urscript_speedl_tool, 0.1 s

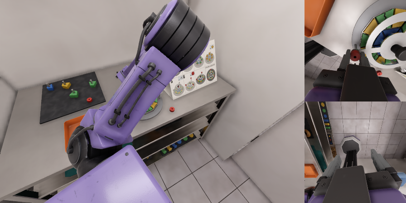R 371 244 -5, 0 100 0, 62 0 -79, 94. L -102 532 429, 0 100 0, 57 0 82, 30. Base. Head 52 48. Camera 629, 0 74 67, 100 0 0

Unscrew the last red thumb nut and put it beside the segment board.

speedl(in_tool([0.000, 0.000, 0.000, 0.00, 0.00, 0.00]), a=5) # right
rq_move(0) # right
speedl(in_tool([0.000, 0.000, 0.000, 0.01, 0.00, -2.15]), a=5) # left
rq_move(255) # left
set_base([0.000, 0.000, 0.00])
set_head([0.00, 0.00])
